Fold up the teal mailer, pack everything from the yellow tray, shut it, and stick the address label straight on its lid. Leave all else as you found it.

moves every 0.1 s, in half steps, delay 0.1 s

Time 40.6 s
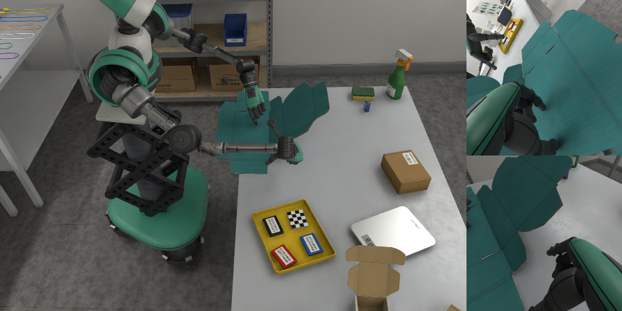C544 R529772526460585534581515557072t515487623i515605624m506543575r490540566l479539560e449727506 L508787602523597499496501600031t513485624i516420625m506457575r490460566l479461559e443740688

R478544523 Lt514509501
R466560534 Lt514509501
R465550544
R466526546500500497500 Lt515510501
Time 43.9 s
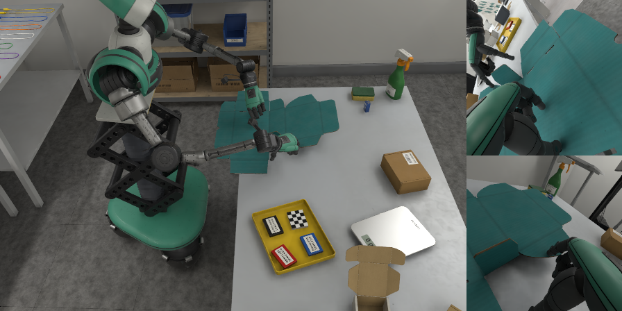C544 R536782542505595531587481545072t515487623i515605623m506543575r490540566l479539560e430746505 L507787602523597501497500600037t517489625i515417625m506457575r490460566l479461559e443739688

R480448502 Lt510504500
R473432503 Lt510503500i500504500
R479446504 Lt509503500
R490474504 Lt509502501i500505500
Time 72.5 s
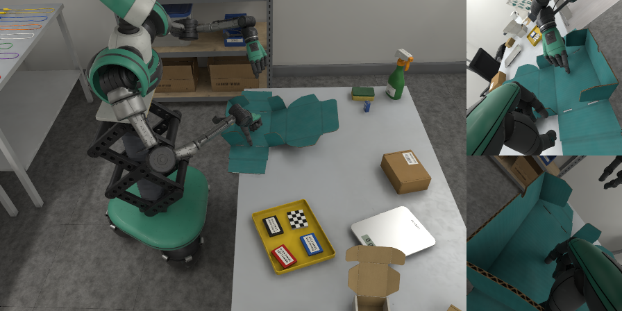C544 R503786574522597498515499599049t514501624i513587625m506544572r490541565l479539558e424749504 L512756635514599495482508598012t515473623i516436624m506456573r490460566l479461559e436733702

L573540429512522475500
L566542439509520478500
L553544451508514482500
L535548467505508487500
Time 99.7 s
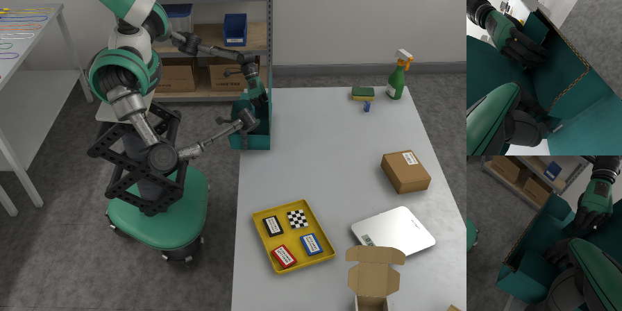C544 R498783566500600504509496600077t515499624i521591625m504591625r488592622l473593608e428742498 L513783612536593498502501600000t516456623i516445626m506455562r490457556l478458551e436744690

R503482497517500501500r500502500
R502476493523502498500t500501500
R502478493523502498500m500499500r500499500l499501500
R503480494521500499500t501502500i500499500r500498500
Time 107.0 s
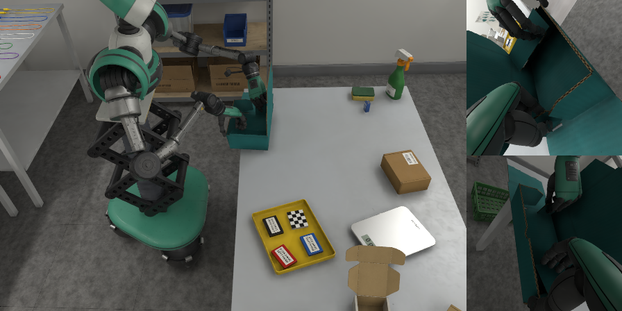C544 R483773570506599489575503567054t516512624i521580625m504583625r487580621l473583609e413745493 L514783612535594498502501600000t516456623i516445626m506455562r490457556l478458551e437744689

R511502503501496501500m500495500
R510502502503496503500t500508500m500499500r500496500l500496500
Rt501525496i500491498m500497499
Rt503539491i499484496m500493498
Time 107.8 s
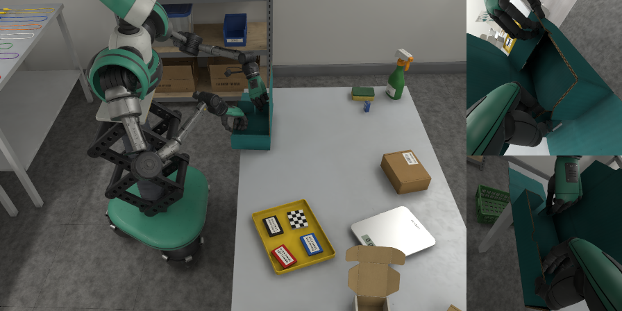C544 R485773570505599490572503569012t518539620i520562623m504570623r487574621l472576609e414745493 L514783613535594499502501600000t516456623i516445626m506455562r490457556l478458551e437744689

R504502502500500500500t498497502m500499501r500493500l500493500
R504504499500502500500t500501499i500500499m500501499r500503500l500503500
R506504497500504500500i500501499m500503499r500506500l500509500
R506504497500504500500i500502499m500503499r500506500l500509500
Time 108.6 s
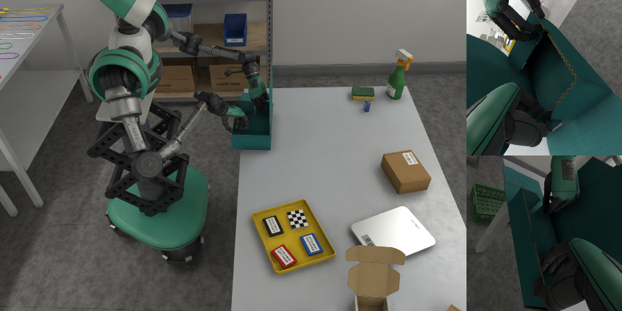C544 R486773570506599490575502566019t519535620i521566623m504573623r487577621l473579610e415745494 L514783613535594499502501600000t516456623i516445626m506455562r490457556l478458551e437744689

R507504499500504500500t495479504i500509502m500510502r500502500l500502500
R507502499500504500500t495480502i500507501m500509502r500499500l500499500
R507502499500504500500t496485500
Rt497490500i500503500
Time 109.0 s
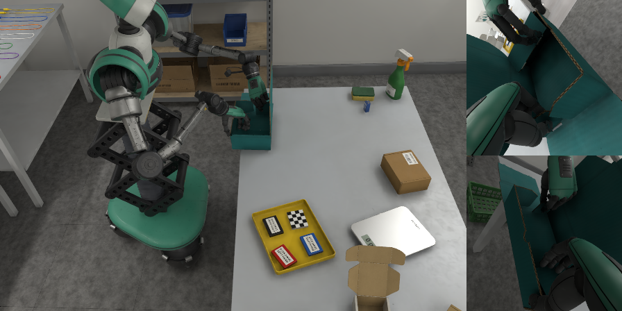C544 R487774570506599490577502564053t515512625i521576625m504584626r487580621l473582610e415746495 L514783613535594499502501600000t516456623i516445626m506455562r490457556l478458551e437744689

R504502499500502500500t499499500m500499500
Rt501506500m500495499
Rt502505500
Rt501499500m500495500
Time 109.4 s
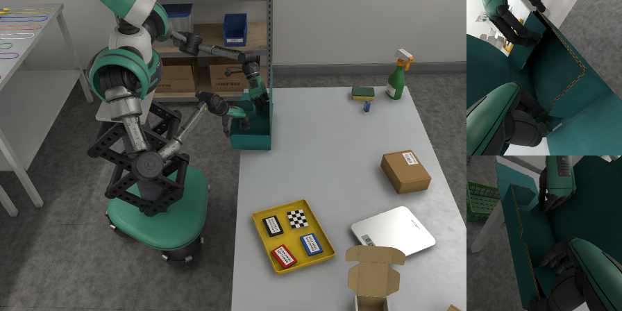C544 R487774569506599490578502563057t514509624i521578625m504583625r488579621l473581610e415746495 L514783613535594499502501600000t516456623i516445626m506455562r490457556l478458551e437744689

Rt501504500i500497500m500499500r500496500l500496500
Rt501515499i500492499m500497500
Rt502528496i500486498m500494499r500496500l500496500
Rt502530494i500486497m500493498
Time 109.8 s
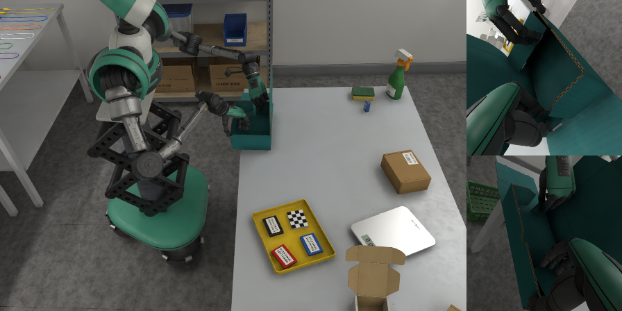C544 R487774569506599490578502563046t516515624i521573625m504581625r488577621l473578610e415746495 L514783613535594499502501600000t516456623i516445626m506455562r490457556l478458551e437744689

Rt500515497i500494499m500496499
Ri500495500m500493500r500493500l500495500
R506504500492506500500t498500500i500499501r500489500l500491500
R507508499483510502500t498499501i500499501r500489500l500491500
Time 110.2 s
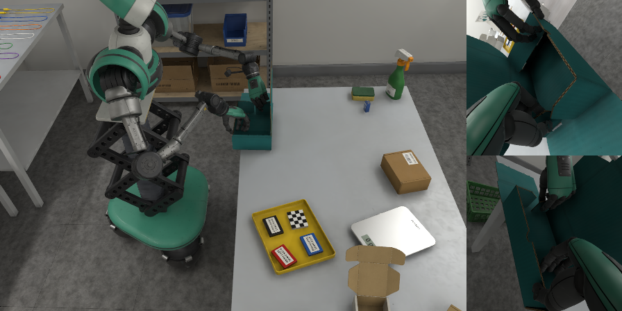C544 R487774569506599489578502562022t517531622i521562624m504573624r487574621l473574610e414746495 L514783613535594499502501600000t516456623i516445626m506455562r490457556l478458551e437744689

R507510496477512502500t498498501m500498500r500490500l500493499
R507512496476512503500t499498501l500496499
R506512495476512503500t499498501r500494500l500497500
R506514495474512502500i500501501
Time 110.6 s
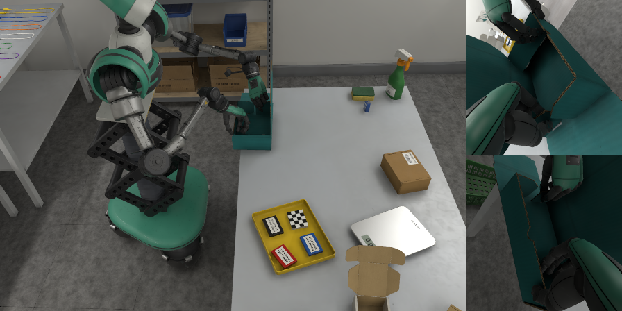C544 R487775569504596474583512555024t517527624i521562624m504570624r488567622l473565609e419748499 L514783613535594499502501600000t516456623i516445626m506455562r490457556l478458551e437744689

R504514493476512501500t498498501m500500501
R506514495476512501500i500500501m500499501r500495499l500498500
R504516493476512498500t499500500i500499500
R504516493477512496500t499502500i500498500m500498500r500494499l500498500
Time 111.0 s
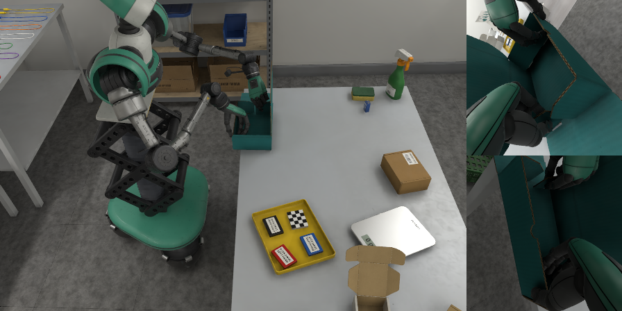C544 R488777568501591458587520546027t515524625i521563626m504569625r488565623l473563609e424750505 L514783613535594499502501600000t516456623i516445626m506455562r490457556l478458551e437744689

R502512493486510500500m500498500l500498500
hold
R502506493499502501500
Rt500501500
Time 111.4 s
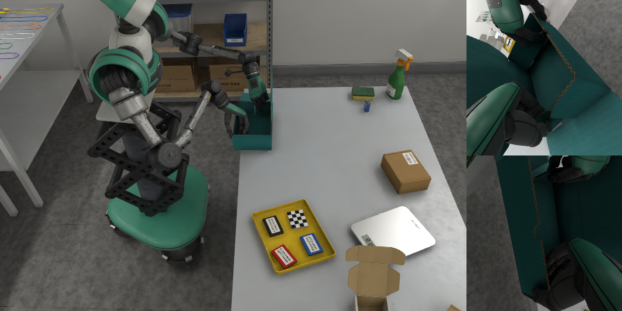C544 R488778568501587451589522540024t515525625i521561625m504567625r488565623l473561609e427750509 L514783613535594498502501600000t516456623i516445626m506455562r490457556l478458551e437744689

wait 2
R502508493501500501500t500501499
R500512492503498500500
R499516490506498500500
R499516490506496500500
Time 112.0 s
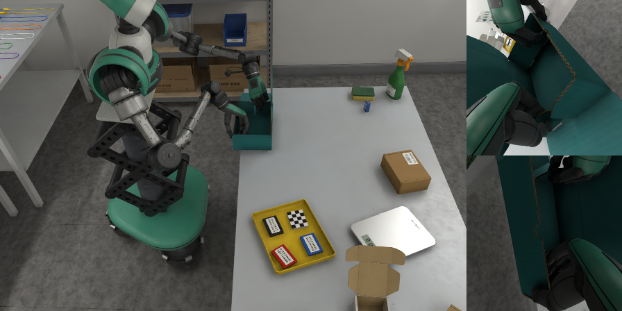C544 R488778567502587451588521542024t515525624i521561625m504567625r487564623l473561609e426750508 L514783613535594498502501600000t516456623i516445626m506455562r490457556l478458551e437744689

R498518489504496502500
R498518489504496502500i500501500r500497500
R496516487506496500500t500497500i500505500m500504500r500503500l499506501
R496512484508496500500t500491500i500514500m500510500r499513501l499515501
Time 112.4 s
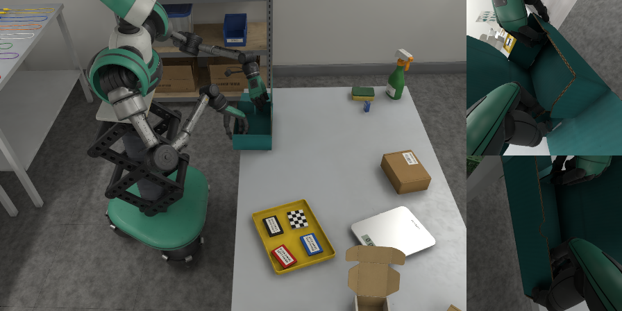C544 R487780567505589454587519546024t515525624i521561625m504567625r488562622l473561609e424750505 L514783613535594498502501600000t516456623i516445626m506455562r490457556l478458551e437744689

R496510484510494502500t500487500i500518500m500514500r500518500l498519500e483488470
R498510486508492503500i500515500r500516500l499516499e485486470
R498506489510492502500r500512499l501510499
R497504491510490502500r499508499
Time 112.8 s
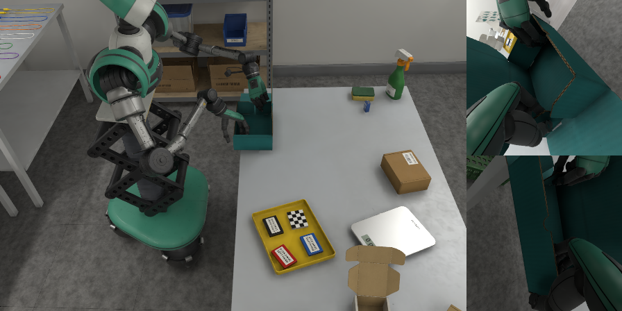C544 R486781565508591459584516551050t515514624i521579626m504580626r488578622l471580610e421748500 L514783612535594498502501600000t516456623i516445626m506455562r490457556l478458551e437744689

R500504489511484503500
R502502487513478505500
R502502484514474506500
R503502483514472506500r500499501
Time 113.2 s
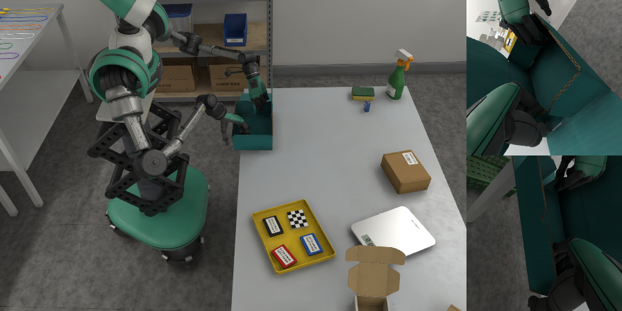C544 R486781564511594467578513561054t515512624i521581625m504582625r487587621l473585609e417744494 L514783613535594498502501600000t516456623i516445626m506455562r490457556l478458551e437744689

R506504483514472506500r500498501
R509504483515470508500t500502501r500500501l500498500
R512504483515466508500i500499500m500498500r500494500
R519504482515462510500t500503500i500497500m500499500r500499500l500501500
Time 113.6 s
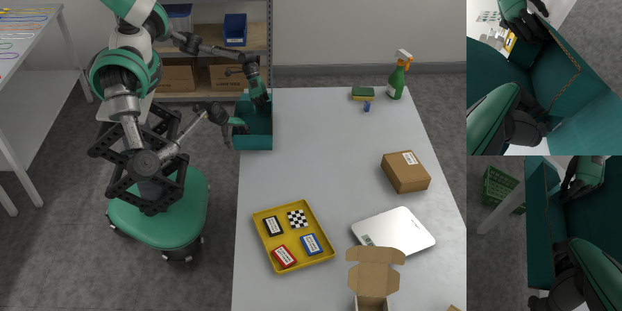C544 R486781561513597479563509577054t515512624i521581625m504582625r487586621l473584609e414738486 L514783613535594498502501600000t516456623i516445626m506455562r490457556l478458551e437744689

R526506484514460512500t500504500i500498500l499501500
R532504484514458512500t500507499i500497500m500498500r500499500
R530504488512460510500t500507499i500497499m500497499r500499500l500501500
R529504492510466510500t500506499i500496499m500496499l500501500
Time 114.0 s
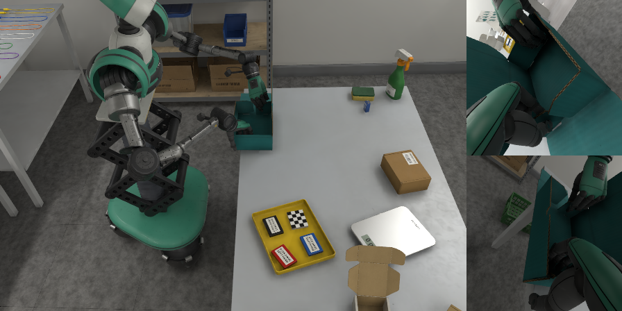C544 R490782559510599492538504592048t515517624i521579625m504582625r488585621l472584609e416733484 L514783613535594499502501600000t516456623i516445626m506455562r490457556l478458551e437744689

R526504498503476509500t500504500i500496500m500495500r500499500
R523504501498484507500
R518502502497488506500t500502500i500496500m499496500
R515502505496490507500t500503500i500496500m499496500r500499500
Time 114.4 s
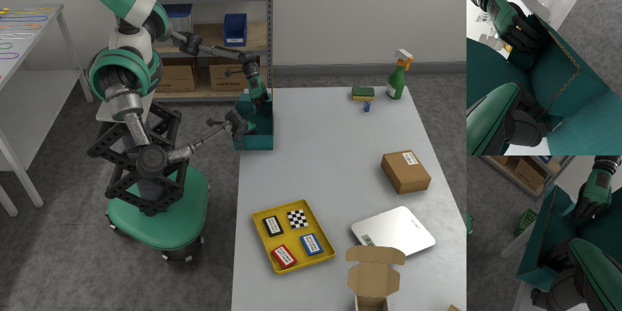C544 R494782558506600496520502598039t516523624i521576625m505578625r488583621l472585609e422734487 L514783613535594499502501600000t516456623i516445626m506455562r490457556l478458551e437744689

R515502505494492505500i500496500
R517502506494494505500t500503500i500496500m500496500r500499500
R517504506493494504500t500503499i500496499m500496499
R517504506494494505500t500503499i500496499r500499500
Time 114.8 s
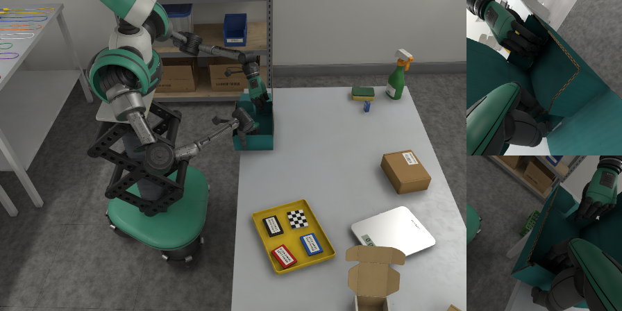C544 R497782559502600493514506599033t516526624i521573625m504575625r488583621l472585609e427735491 L514783613535594499502501600000t516456623i516445626m506455562r490457556l478458551e437744689

R515502505494492505500i500496500m500497500
R515502505496494504500t500503500
R510502505496496501500t499505499r500499500
R506502503t499508499i499497500m500499500
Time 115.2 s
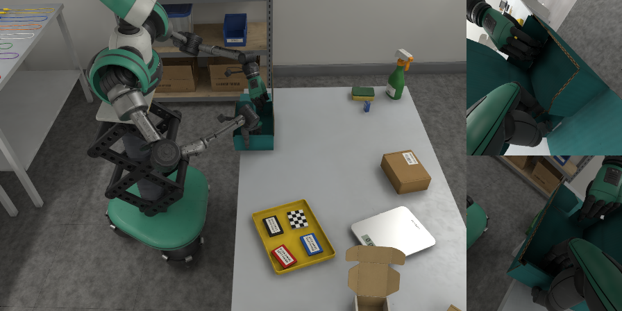C544 R499782560499599489509511599029t516526624i521570625m504571625r488582621l472585609e432735494 L514783613535594499502501600000t516456623i516445626m506455562r490457556l478458551e437744689

Rt499511498i499497499m500497499r500499500
Rt499512497i500496499r500498500
Rt499513497i500495499m500496499
R503504500501498501500t499514497i500494499r500498500
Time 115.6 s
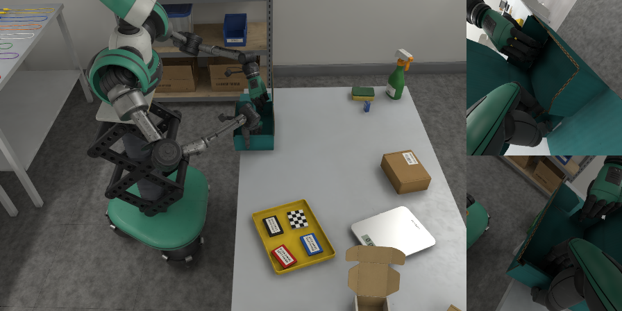C544 R500783560499599488508512599027t517527624i521569625m504570625r488581621l472585609e433735495 L514783613535594499502501600000t516456623i516445626m506455562r490457556l478458551e437744689

R501504499501494501500t499514496r500498500
R502506496503494500500t499515495i500493498m500496499r500498500
R500506497501494499500t499516495i500492498r500498500
R500506497501492501500i500491498m500495499r500498500 L500516503
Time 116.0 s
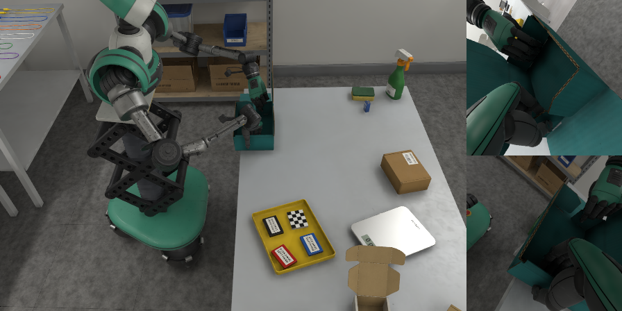C544 R500783559499599489505511599024t517529623i521568625m504569625r488578621l472585609e433735495 L514783613535594499502501600000t516456623i516445626m506455562r490457556l478458551e437744689

R500508497501492501500t499515496i499490498r500497500 L500510503
R500508497t499515495i499489497 L500508503
R499508499503498500500t498516495i499488497m501495499r500497500
R499510499t498517494i500487496m501494498r500497500
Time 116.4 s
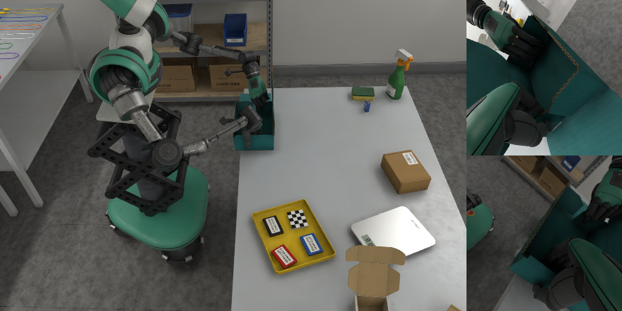C544 R500783559500599490501510599020t517532623i521568625m504568625r488575622l472585609e433735495 L514783613535594499502500600000t516456623i516445626m506455562r490457556l478458551e437744690

R499510499504500502500t499517494r500497499l500499500
R500508497511500500500t499518494i500487496m500494498r500497499
R500506497521500499500
R499504496527500499500t499519493i500486496m500494498r500498500l500499500
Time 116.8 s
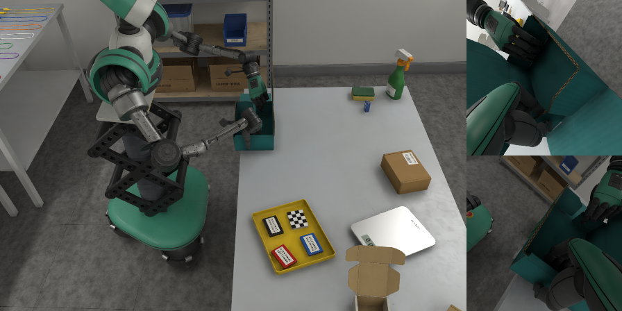C544 R499784558500600494501506600018t517534622i521567625m504567625r488572621l473584609e432735494 L514783613534594499502500600000t516456623i516445626m506455562r490457556l478458551e437744690

R500502497528500501500
R500502497528500501500t500520492i499484495m501492497r500498500
R500502497528500501500
R500500497528500501500t500521492i499483494m500492497r500498500l500499500
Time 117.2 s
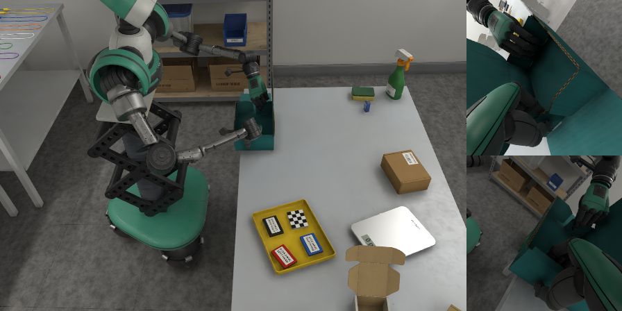C544 R499783558500599512501488599016t516535622i521566625m504566625r488570621l473583609e427737493 L514783613534594499502500600000t516456623i516445626m506455562r490457556l478458551e437744690

R500500500525500501500t500522492i500482494m500492497r500498500
R500502503503500500500t501522491m500491497r500498500
R500502508480500499500t501522491i499481493m501490496r500497500l500499500
R500504511467500500500
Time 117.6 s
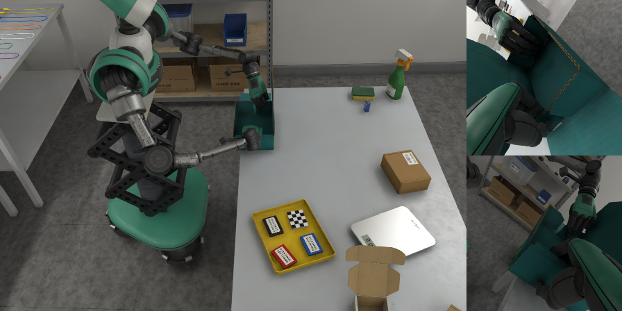C544 R499783557500597525501475597013t516538621i522565625m504566625r488567621l473582609e425739493 L514783613534594499502500600000t516456623i516445626m506455562r490457556l478458551e437744690

R501508513463500502500t501523490i499481493r500497500
R500510511462500500500t502525489i500481493r500497500l500499500
R500512511465498500500t502526488r500497500
R500512508476500501500t502528487i499482493m500493498r500497499
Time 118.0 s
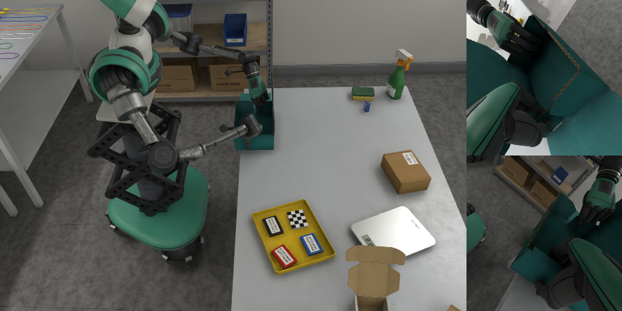C544 R499784558500600500501500600009t516538621i521561624m505562623r488564621l473582609e430736494 L514783613535594499502500600000t516456623i516445626m506455562r490457556l478458551e437744690

hold
Ri498484494r500498500l500499500
hold
R500510503501498501500
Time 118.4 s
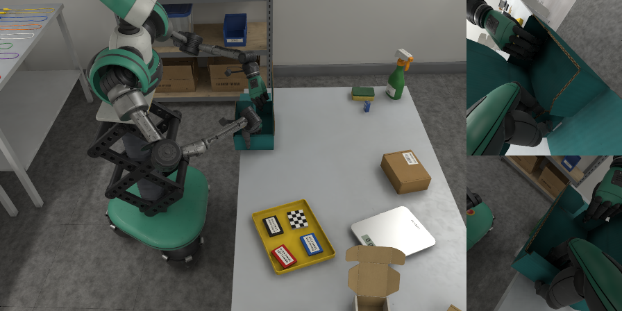C544 R499784558500599490501510599007t516537622i520560624m505560623r488561620l473581609e432735495 L514783613535594499502500600000t516456623i516445626m506455562r490457556l478458551e437744690

R501508501511500500500t503529486r500498500l500499500
R501504501520500501500
R501502501525500501500e483502491
R501500501527500499500r500497499l500499500
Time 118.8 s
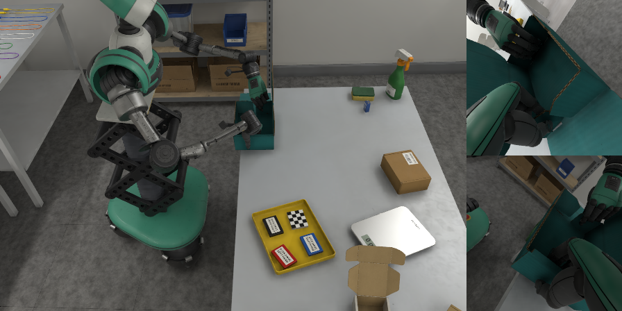C544 R499784558500600498501502600007t515538622i520560624m505560623r488560621l473580609e431736494 L514783613535594499502500600000t516456623i516445626m506455562r490457556l478458551e437744690

R501498501527500499500
R501496499527500499500t502525487i500482492r500496499
R501494499527500499500
R501494499527502499500t502524488m500493497r501495498l500499500
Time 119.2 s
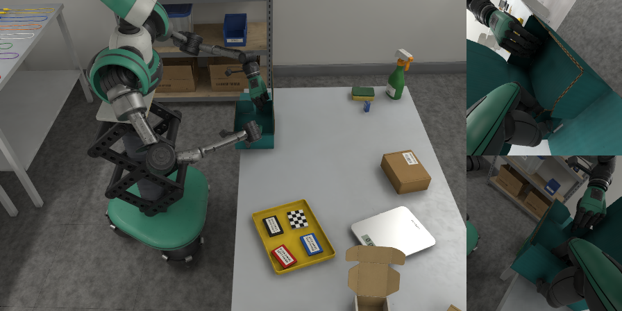C544 R499783558500599517500483599005t515541621i520561624m505561624r487561621l473579609e427737493 L514783613535594499502500600000t517456623i516445626m506455562r490457556l478458551e437744690

R501496499527502499500
R501496499525500501500t503522489r501493497
R503496500517500501500
R501496501
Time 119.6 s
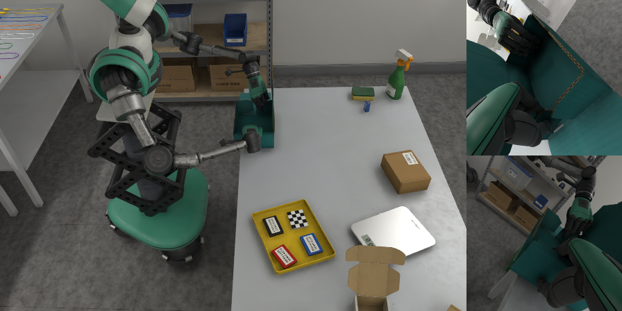C544 R499783558500595532500468595005t515542620i520561625m504562625r488561621l473578609e425739493 L514782613535594499502500600000t517456623i516445626m506455562r490457556l478458551e437744690

hold
Lt503466480
hold
Rt503521490l500499500
R501498501501500499500
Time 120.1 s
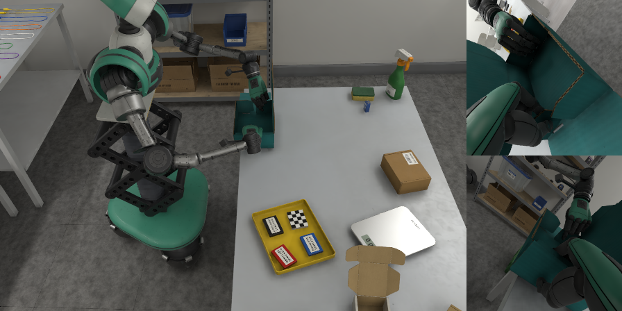C544 R499783558500594533501467594005t515541621i520561624m504561624r488561621l473578609e424739493 L514782613535594499502500600000t517456623i516445626m506455562r490457556l478458551e437744690

R501498504492500500500
R500500506480500499500
R500502508472500499500
R500504508469502499500t502521491r500493497l500499500
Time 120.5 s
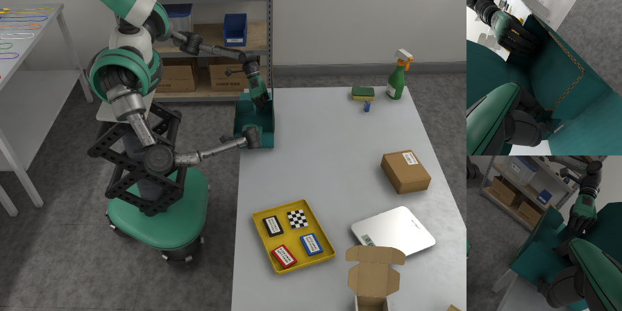C544 R499783558500597523500477597005t515541621i520561624m504561624r488561621l473577609e425738493 L514782613535594499502500600000t517456623i516445626m506455562r490457556l478458551e437744690

R500504508469502499500
R501506507470500500500
R501506507469500502500t503525488i500480492m500492497l500498500
R501506507470500500500
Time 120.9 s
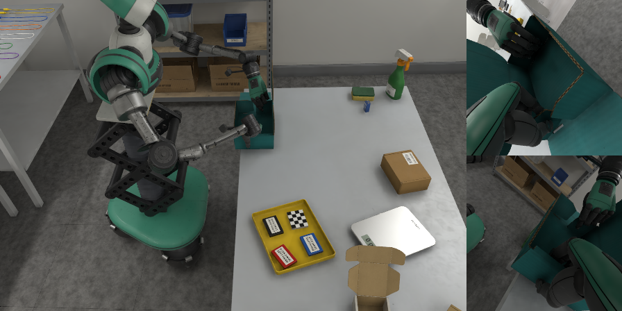C544 R499784559500600502500498600005t515539622i520559624m504559624r488559620l473577609e429736493 L514783613535594499502500600000t517456623i516445626m506455562r490457556l478458551e437744690

R500506506480500499500
Rt503528487l500498500
R500506500497500500500
hold
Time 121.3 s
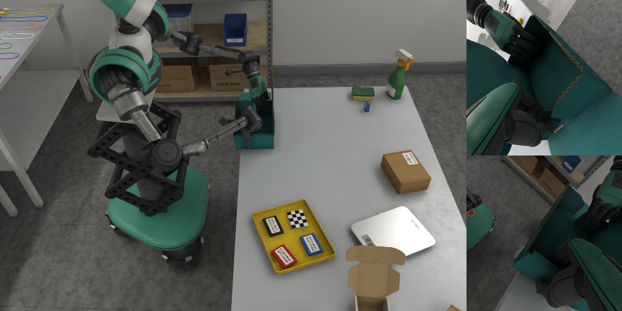C544 R499784559500600490500510600004t515539622i518557624m504558623r488557620l473574609e432735495 L514783613535594499502500600000t517456623i516445626m506455562r490457556l478458551e437744690

hold
R501510501494502500500t504528486m500495498l500498500
R501512504490502501500
R501514507487500501500
R503518509487500501500t504529486l500498500
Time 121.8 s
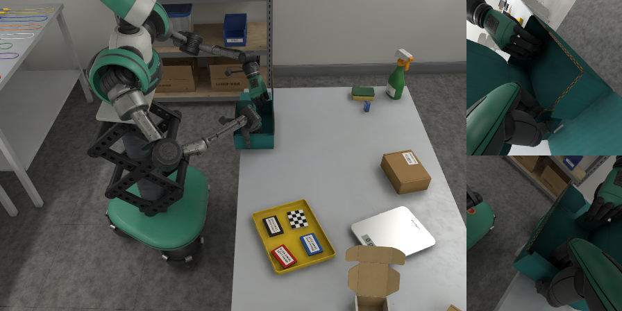C544 R499784559501599487501513599004t515538622i518557623m504558623r488557619l472573609e433734495 L514783613535594499502500600000t517456623i516445626m506455562r490457556l478458551e437744690

R501520510487500501500
R501520510489500500500t505533483i502486494m501495498r500500501l500498500
hold
R500520506496500501500t505533482l500498500
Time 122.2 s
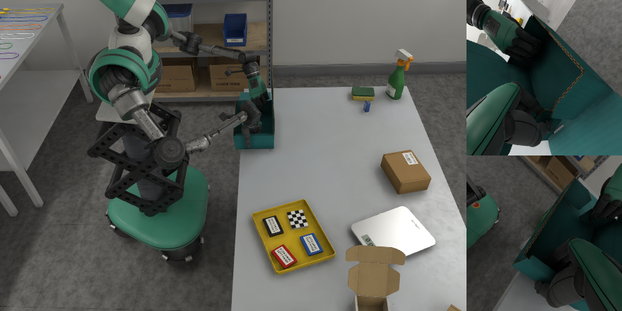C544 R499784560501598479501521598004t515537623i519555623m504556623r488555619l472571609e436734497 L514783613535594499502500600000t517456623i516445626m506455562r490457556l478458551e437744689

R498520504r500499500l500498500
L499510499
R498520504500498503500r500498500l500497500 Lt502466480
hold
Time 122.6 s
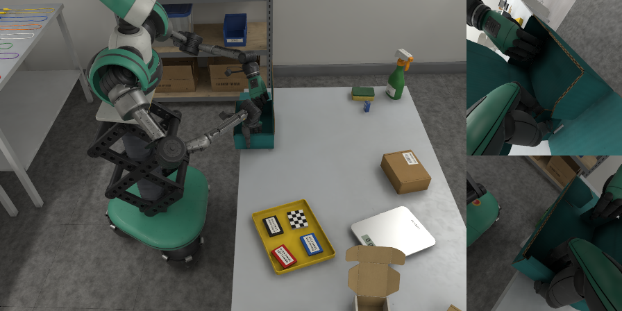C544 R500784560501597477501523597004t517536623i522555623m505555622r488555620l472569609e436734497 L514783613535594499502500600000t517456623i516445626m506455562r490457556l478458551e437744690

hold
R499514501503500503500t502526488i499490496m500498499l500498500
R500508500506500503500t501509497i499497499m500499500l501500500
R500504500507500502500t500499500i500501500m500501500r500501500l500502500
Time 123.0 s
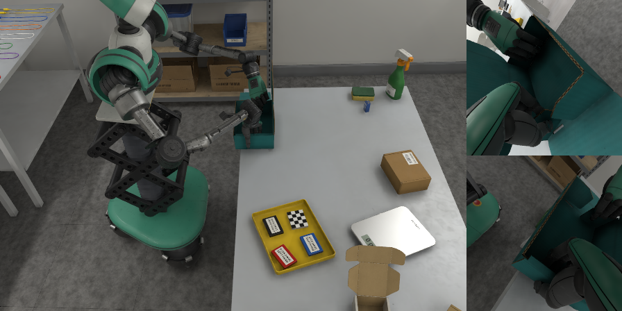C544 R500784560501598478501522598004t517536623i522555623m505555622r488555620l472566609e436734497 L514783613535594499502500600000t517456623i516445626m506455562r490457556l478458551e437744690

R500494497508500500500t500499500i500501500m500501500r500502500l500503500
R507468493517498501500t500499500i501502500m500502500r500503500l500504500
R513442491525498501500t499506499i499503501m499503502r500501501l500496500
R517428492525498501500t501520494i499494498m500498500l500490500
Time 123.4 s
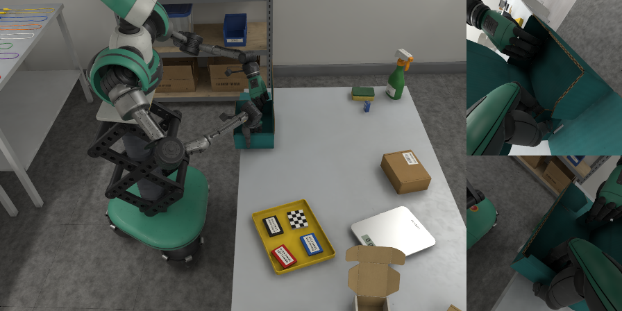C544 R500782560500599486500514599010t517533623i522558624m505558623r488557620l472568609e435734496 L514783613535594499502500600000t517456623i516445626m506455562r490457556l478458551e437744690

R516434493520498501500t503533485i498485494m500492497e506482489
R514450498514500500500t504534483i499480492m500488495r501493497
R510468499m500488494r501491496
R506480500m501488494l501496499
